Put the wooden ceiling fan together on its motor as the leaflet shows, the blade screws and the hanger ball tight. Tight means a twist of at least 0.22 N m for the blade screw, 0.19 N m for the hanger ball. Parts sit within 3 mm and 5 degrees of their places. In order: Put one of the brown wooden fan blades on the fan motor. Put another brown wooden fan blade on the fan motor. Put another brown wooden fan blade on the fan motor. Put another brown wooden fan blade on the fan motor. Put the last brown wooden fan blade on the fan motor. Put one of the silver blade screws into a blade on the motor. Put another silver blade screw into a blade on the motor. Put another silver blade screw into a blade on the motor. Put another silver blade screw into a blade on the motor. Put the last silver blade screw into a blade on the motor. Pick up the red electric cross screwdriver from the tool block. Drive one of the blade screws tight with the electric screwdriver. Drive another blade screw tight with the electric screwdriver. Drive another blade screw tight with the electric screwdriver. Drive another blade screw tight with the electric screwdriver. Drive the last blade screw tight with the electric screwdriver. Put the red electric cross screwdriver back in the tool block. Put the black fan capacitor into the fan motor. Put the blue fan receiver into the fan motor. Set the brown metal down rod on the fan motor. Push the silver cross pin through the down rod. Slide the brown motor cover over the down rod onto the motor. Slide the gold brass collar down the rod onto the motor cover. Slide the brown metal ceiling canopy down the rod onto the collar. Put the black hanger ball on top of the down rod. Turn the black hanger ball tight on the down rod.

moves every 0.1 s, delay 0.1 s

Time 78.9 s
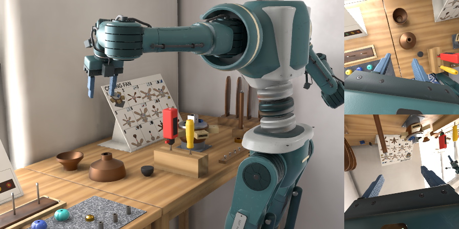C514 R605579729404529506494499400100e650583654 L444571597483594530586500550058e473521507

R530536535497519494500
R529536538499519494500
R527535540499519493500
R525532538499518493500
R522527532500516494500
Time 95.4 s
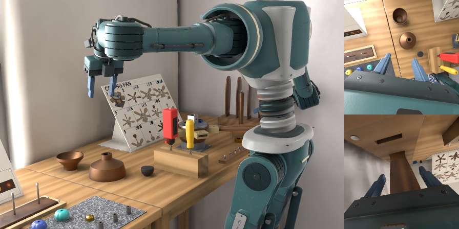C514 R603626777428548551442500418090e629590676 L444571597483594530586500550058e473521507

R500500500500500500460
R500500500500500500460
R500500500500500500460
R500500500500500500490
R500491500500500500490
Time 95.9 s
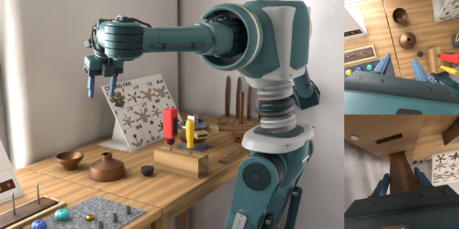C514 R603626777428548551442500418065e629590676 L444571597483594530586500550058e473521507

R500474499500500500490
R501462494502497499500
R503463484506492496500
R505471472510487493500
R506480461513482491500
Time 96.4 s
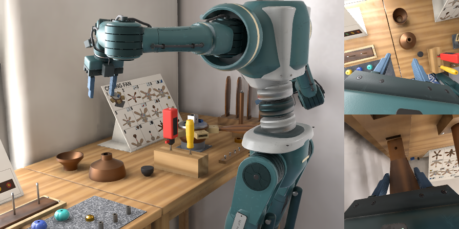C514 R604613774427548549446505416065e634589673 L444571597483594530586500550058e473521507

R508486455516479489500
R508488454517478488500
R507488454517477488500
R504488455516477489500
R501488458516477490500
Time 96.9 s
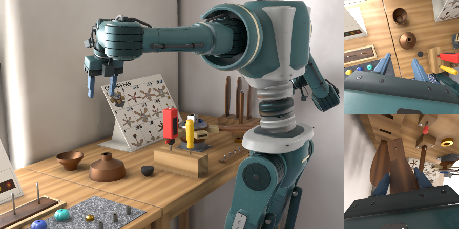C514 R608604751422552536484538409065e643587658 L444571597483594530586500550058e473521507

R498488460517477490500
R495487463517477490500
R491487465516477491500
R487487467516476491500
R483487470517476492500
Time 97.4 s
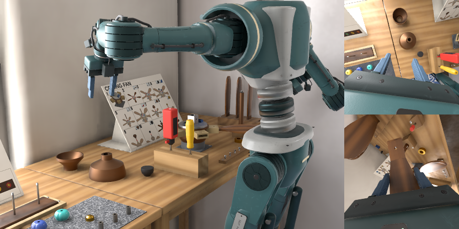C514 R606597730421558519528563428065e649584647 L444571597483594530586500550058e473521507

R480487474516476492500
R477487476516475493500
R475487479516475494500
R473487482515476494500
R471489485515475494500
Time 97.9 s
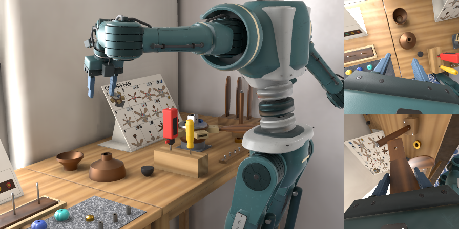C514 R595590716424565503562573471065e652581647 L444571597483594530586500550058e473521507

R469490488515475495500
R466490491515475497500e497500530
R464490493515474497500
R463492496515474497500
R463494499514474498500
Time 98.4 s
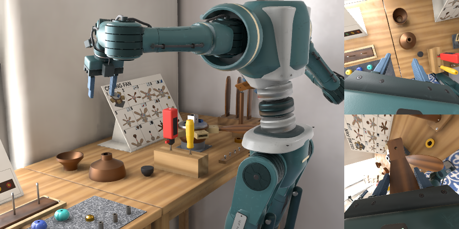C514 R580585710431572490570569518065e652580661 L444571597483594530586500550058e473521507

R464496502513474499500
R464497505513474499500
R463498507513474500500
R462500510513474501500
R464502513512474501500
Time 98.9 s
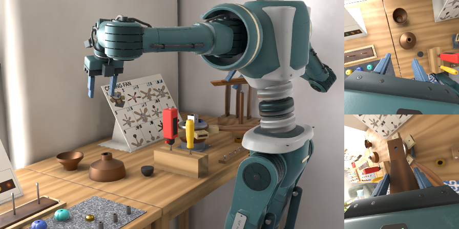C514 R558583711443579477547555569065e645573687 L444571597483594530586500550058e473521507

R465504515512473501500
R467506517511473502500e468484535
R470509519510473503500e464493527
R473512521510472504500
R476515522510472504500
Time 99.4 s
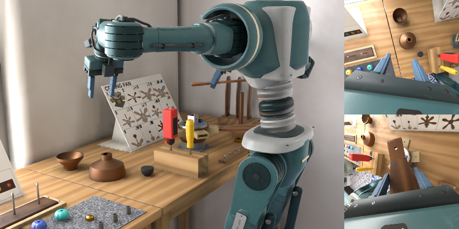C514 R540586718455583467503538592065e630563708 L444571597483594530586500550058e473521507

R480517523509473504500
R484520524508472505500
R490523524508472505500
R497527523507472506500
R505530522506471506500
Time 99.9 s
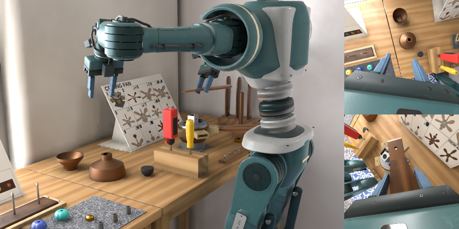C514 R530596731467585460452522585065e610564713 L444571597483594530586500550058e473521507

R512533521506471506500
R518534519506473506500
R522534517504475506500
R522531515503477506500
R519527512503481505500
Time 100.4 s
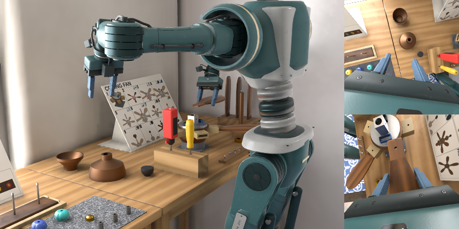C514 R537613741479586453415508552065e602564714 L444571597483594530586500550058e473521507

R515521510503485504500
R512515507502489503500
R507509505501493501500
R503504503501497500500
hold
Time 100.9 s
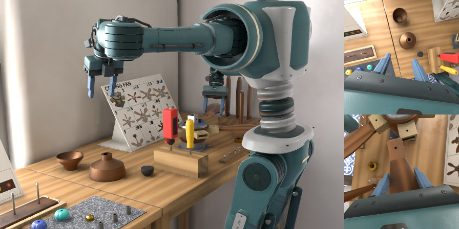C514 R544623746485586451404500529065e598563715 L444571597483594530586500550058e473521507

hold
hold
R488509502499500500500
R477517504
R476516504499499500500
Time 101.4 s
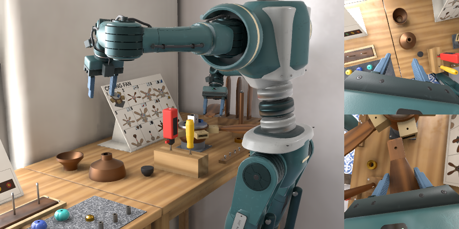C514 R543625747486586451404500528065e595563715 L444570597483594530586500550058e473521507

R482512505
R487509503
R491505498500500500500
R496501495
R498500493
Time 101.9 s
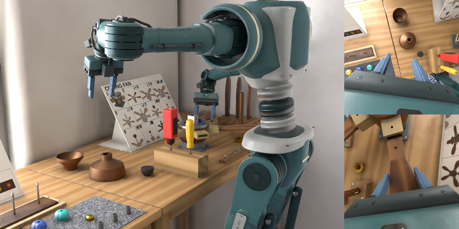C514 R534631747486585450404500527065e575557713 L444571597483594530586500550058e473521507

R499499493
R499499495
hold
hold
R499500498
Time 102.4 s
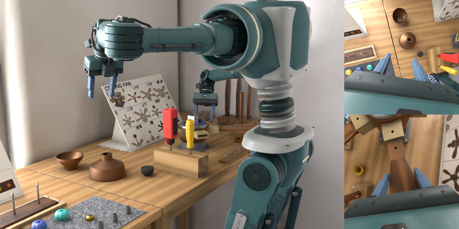C514 R533631745486585450404500527065e581562713 L444571597483594530586500550058e473521507

R496500491
R494500483
R495499482
R496499485
R496500488
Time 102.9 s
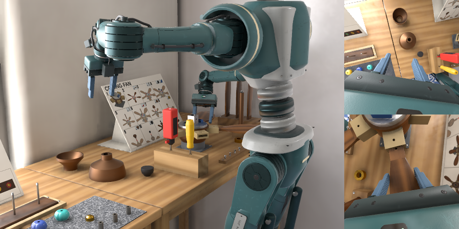C514 R532631739486586450404500527065e587566711 L444571597483594530586500550058e473521507

R497500490
hold
R499499498
hold
hold
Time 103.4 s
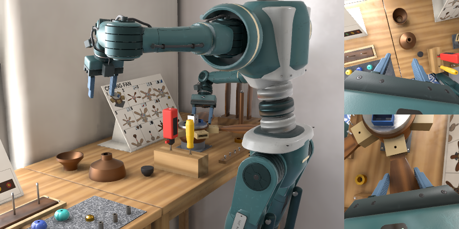C514 R531631736486586450404500528065e590568711 L444571597483594530586500550058e473521507

R499500498500499501525
hold
R500500499500500500500
hold
hold
R500500500
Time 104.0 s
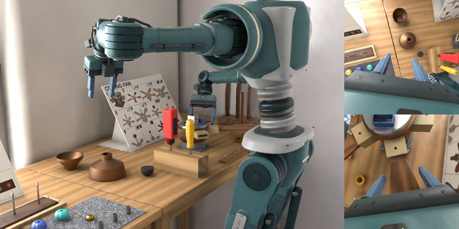C514 R530631735486586450404500527090e590569710 L444571596483594530586500550058e473521507

R501492505
R504478513
R506466516498504500500
R506461511495510499500
R506461503492516497500
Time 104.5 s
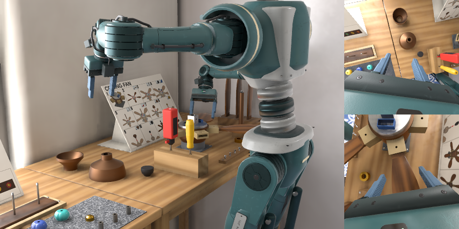C514 R532623740485585450404500529090e591565713 L444571597483594530586500550058e473521507

R505462496489522496500
R506465492488526496500
R507466491487527496500e532500499
R508467491486526496500
R509468492485526496500
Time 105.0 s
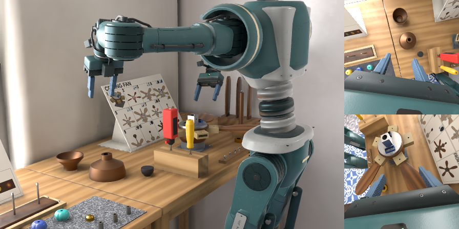C514 R535603738469577444424515563090e603564714 L444571597483594530586499550058e473521507

R510471492485525496500
R512474493485525495500
R514476493484525495500
R516478494484524496500
R517480495483524496500
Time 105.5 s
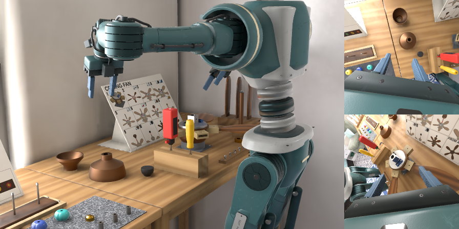C514 R541588734448566445463541583090e621564711 L444571597483594530586499550058e473521507

R518482495483524495500
R519484496482523495500
R520485497482523496500
R521488498482523497500
R522490499481523497500
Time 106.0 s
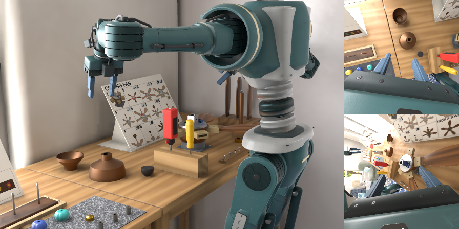C514 R551578733431555453504567574090e637563703 L444571597483594530586499550058e473521507

R523492500481522497500
R523494501481522497500
R523496502480522498500
R524498503480521499500
R524500504480521499500
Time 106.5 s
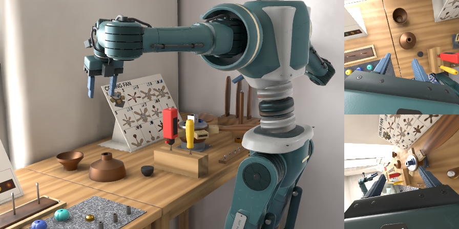C514 R564574733417546469533586538090e648569689 L444571597483594530586499550058e473521507

R524502506480521499500
R524504507479521500500
R525506508479521501500
R525508509479520501500
R524510511479520502500
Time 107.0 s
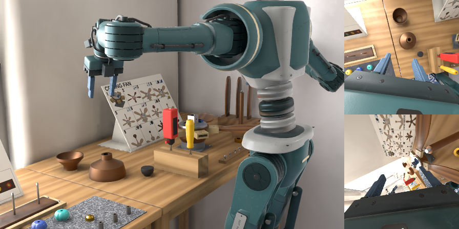C514 R577575736408538488540591488090e654572675 L444571597483594530586500550058e473521507

R524513513479521503500
R523515514479520503500
R522517515479520504500
R522519517479520505500
R521521518479520505500
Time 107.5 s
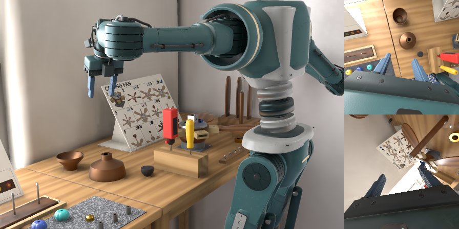C514 R590582744406533509522578441090e656574666 L444571597483594530586500550058e473521507

R519523520479519506500
R517526522480519507500
R515529525480520508500e496504502
R513531527479520509500
R511533529480519510500
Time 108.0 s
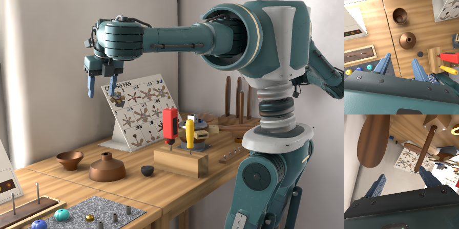C514 R600595755410530531487550414090e655576664 L444571597483594530586500550058e473521507

R509533529481518509500
R507532528482516509500
R505529525485514508500
R504525521488512507500
R503520517490510505500
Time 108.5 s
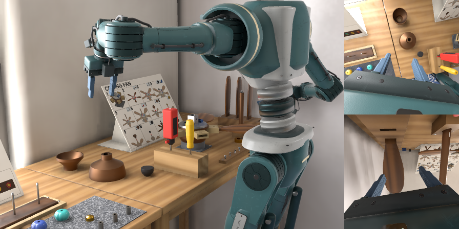C514 R604612770417528548454514412090e648580671 L444571597483594530586500550058e473521507

R503515513492508504500
R502510508495505502500
R501504503498502501500
hold
hold
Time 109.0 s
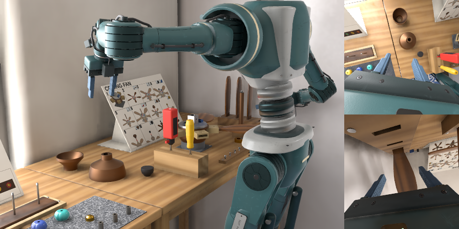C514 R605620776421529554444500417090e644582675 L444571597483594530586500550058e473521507

R489504508
R477508516500501500500
R472509520
R474509518
R479507515
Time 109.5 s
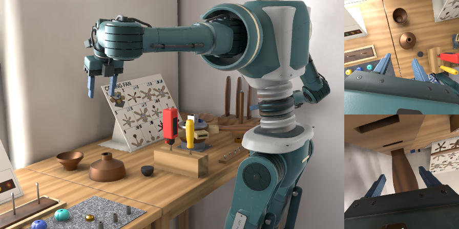C514 R597622781421529554443499418090e638583680 L444571597483594530586500550058e473521507

R484505511
R492503506
hold
hold
hold
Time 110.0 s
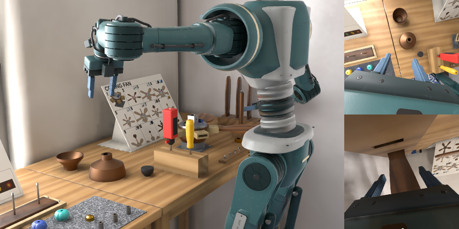C514 R590625786421529555443499418090e632584685 L444571597483594530586500550058e473521507

R500500500500500500460
R500500500500500500460
R500500500500500500460
R500500500500500500460
R500500500500500500460
R500500500500500500490
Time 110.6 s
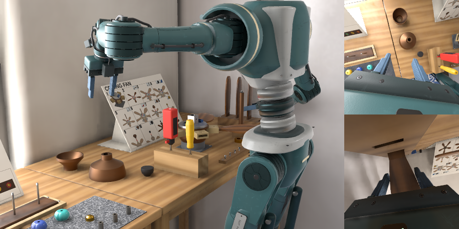C514 R590625786421529555443499418066e632584685 L444571597483594530586500550058e473521507

R500500500500500500490
R500500500500500500490
R500490500
R500473500
R499457498499498500500e528486494
R498448493496495501500e532479498
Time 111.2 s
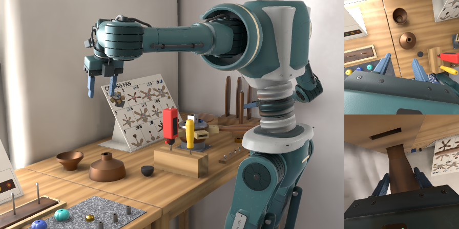C514 R590620786422529555443499418064e635583684 L444571597483594530586500550058e473521507

R495446488491491503500e530474504 L500500500
R493444484488487504500e526470510
R490445481487485504500e520469514
R488447480486484504500e513469517
R482449478486481503500e507469523
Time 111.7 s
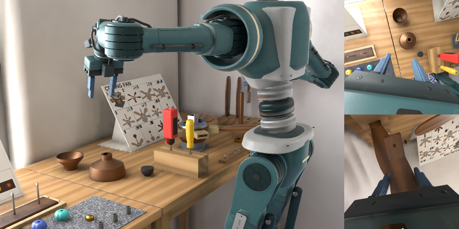C514 R588591779412533535458483411064e650569687 L444571597483594530586500550058e473521507

R474455476487478500500
R464463475488476498500
R456472474489474496500
R458483477493477495500
R465492482496483494500
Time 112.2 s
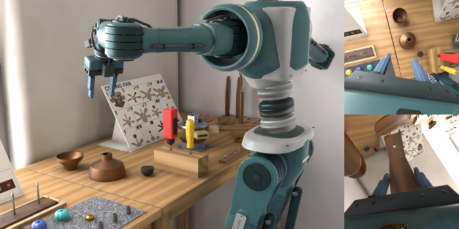C514 R571570766408538489495461408064e648552702 L444571597483594530586500550058e473521507

R471498486498487495500
R474500487499488495500e481486518
R474502488500488495500e478494516
R473504488500489494500e476500514
R474506488500489494500e473507512
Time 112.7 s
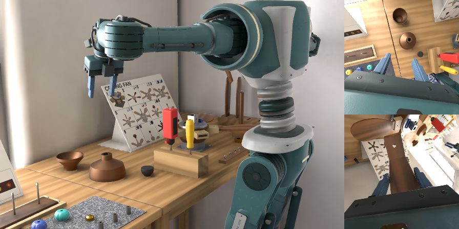C514 R555568757419546463516456411064e638542713 L444571597483594530586500550058e473521507

R471507486501488493500
R463511482503486491500
R455515478504484488500
R453517477505483487500
R455518477506484487500
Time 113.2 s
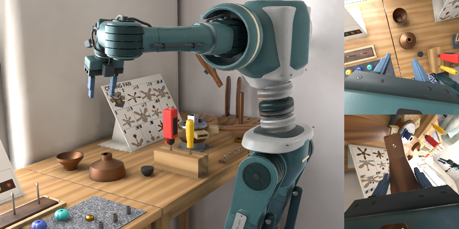C514 R537574748440559446531455416064e617549719 L444571597483594530586500550058e473521507

R457520476508486487500
R458522475509487487500
R459523473510487487500
R460523473510488488500
R462523471511488488500
